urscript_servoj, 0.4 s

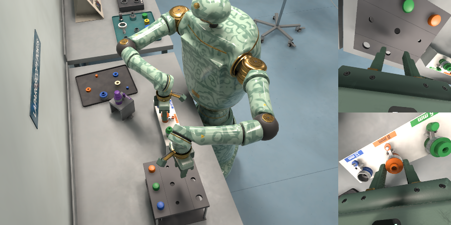R joints 92 7 -90 104 -134 111 97, 381 42 134, -1 0 -100, 58 81 0, 40. L joints 110 56 -95 86 134 -116 -124, 538 362 231, 0 0 -100, -23 -97 0, 40. Torso joints 285. Base. Camera 920 810 1254, -38 -52 -76, -80 59 0
servoj([1.5970, 0.1135, -1.5656, 1.8125, -2.3301, 1.9359, 1.6931]) # right
rq_move(162) # right
servoj([1.9171, 0.9715, -1.6546, 1.5091, 2.3373, -2.0192, -2.1650]) # left
rq_move(163) # left
set_torso([0.285])
set_base([0.000, 0.000, 0.0000])

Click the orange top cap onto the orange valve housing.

servoj([1.6241, 0.1138, -1.5469, 1.8190, -2.3116, 1.9547, 1.6894]) # right
rq_move(136) # right
servoj([1.9172, 0.9724, -1.6545, 1.5104, 2.3372, -2.0190, -2.1647]) # left
set_base([0.000, 0.000, -0.0001])
